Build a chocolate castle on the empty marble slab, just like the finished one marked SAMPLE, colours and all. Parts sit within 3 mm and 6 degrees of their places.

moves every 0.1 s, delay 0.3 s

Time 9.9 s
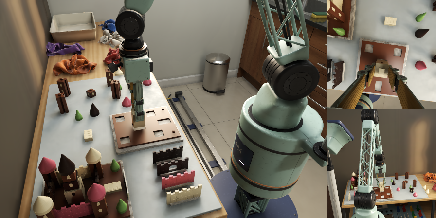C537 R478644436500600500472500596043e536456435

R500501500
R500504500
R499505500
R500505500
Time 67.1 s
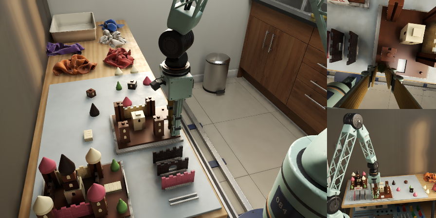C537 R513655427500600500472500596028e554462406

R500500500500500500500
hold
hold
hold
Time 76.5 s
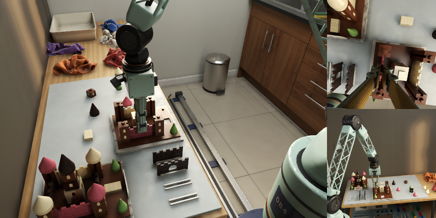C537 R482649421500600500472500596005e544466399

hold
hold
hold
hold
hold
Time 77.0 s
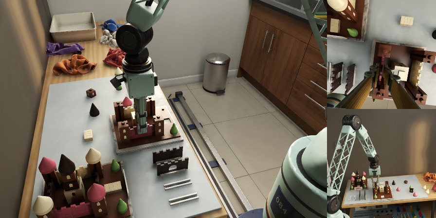C537 R482649421500600500472500596018e544466399

R500491500
R501481499
R505472494
R508470488500500500503
R516477477
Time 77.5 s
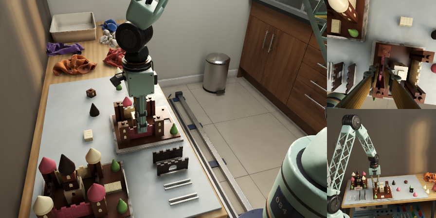C537 R483645421500600500472500596018e547464398

R524488467
R529500460
R531507458
R531511457
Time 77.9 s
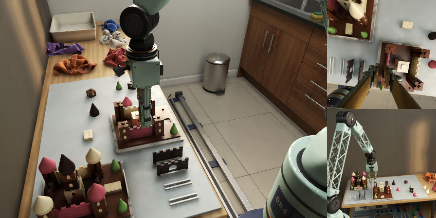C537 R489635412499600501472499596021e558456390

R531512458
R528514462
R523516468
R515516479
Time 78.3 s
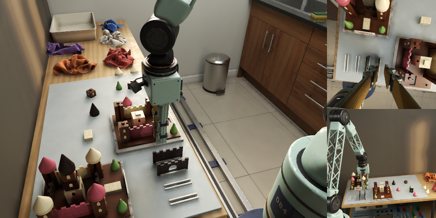C537 R503639393499600502472498596021e563453381

R507514491
R502508498
hold
hold
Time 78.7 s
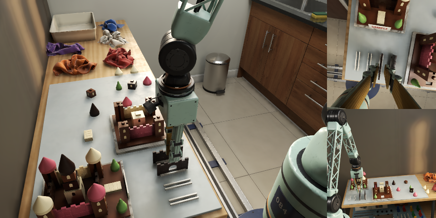C537 R510645384499600502472498596021e561454377

hold
R500506500
R500511500
R499515500
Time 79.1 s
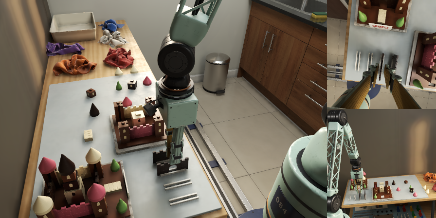C537 R510646384500600500472500596021e560454377

R500515500
R500513500
R500507500
hold
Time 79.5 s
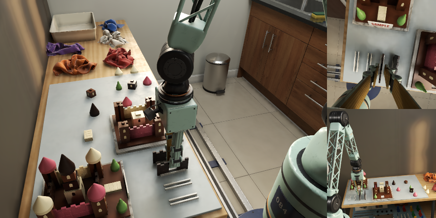C537 R510652384500600500472500596021e553458378

hold
R500500499500500500486
hold
R500501500
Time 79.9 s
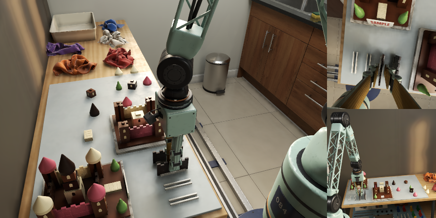C537 R510654384500600500472500596021e551459378

hold
hold
hold
hold
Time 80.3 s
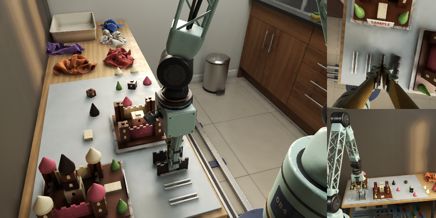C537 R510654384500600500472500596005e551459378

hold
R500491500
R500480501
R499467507500503500500
R495460516500508500500
R492462528500516500500
R489470537500525500500
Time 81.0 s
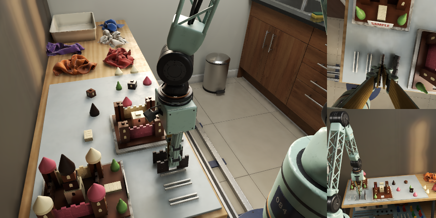C537 R510648384500600500473500596005e560454378

R488479540500529499500
R490484538501531499500
R490489535501531499500
R491490533502531499500
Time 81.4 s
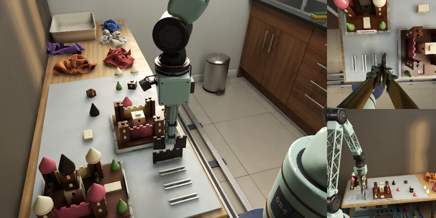C537 R506633397499600499501501600005e571450383

R491491533502531500500
R491490533502531500500
R490490534502531500500
R489490535502531500500
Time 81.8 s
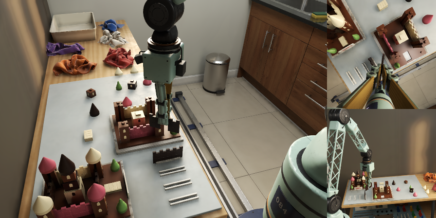C537 R502627412500600499546501589005e572451389

R490489537502530500500
R490491538501528500500
R491498534501523500500
R492506528502516500500
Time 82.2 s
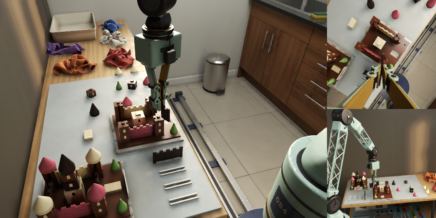C537 R497623427500600499582501557005e571452395

R495512517502508500500
R498516508502503500500
R499513502
R500508499
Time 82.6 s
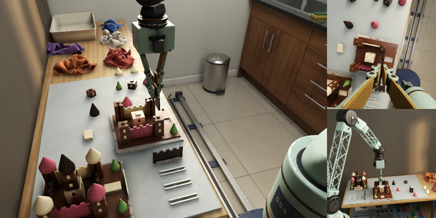C537 R494623440500600499596500530005e566455402

hold
R500501500
hold
hold
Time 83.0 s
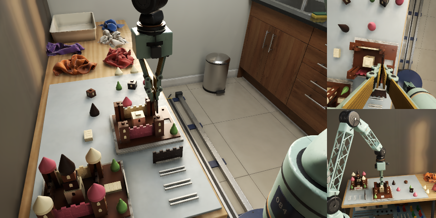C537 R493628441500600500596500528005e564456403

hold
R500502500
R500505500500501500500
R500506500
R500506500
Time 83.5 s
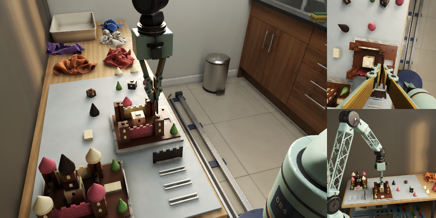C537 R493628441500600500596500529005e564456403

R500505500
R500505500
R500504500
hold
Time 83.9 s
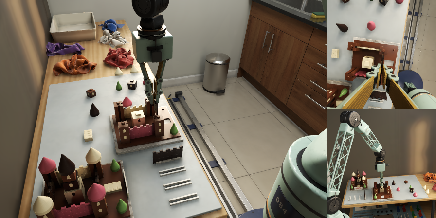C537 R493631441500600500596500528005e562457404

hold
hold
R500507500
R500516500
R500524500
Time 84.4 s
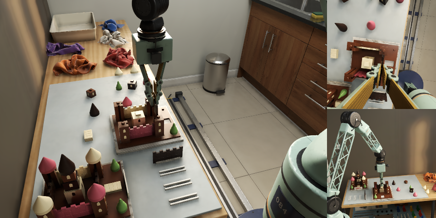C537 R493632441500600500596500528005e561458405

R500527500
R500526500
R500523500
R501515500
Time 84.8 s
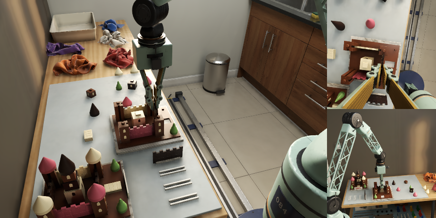C537 R493640441500600500596500528005e555462408

R500509500
hold
hold
R500500500
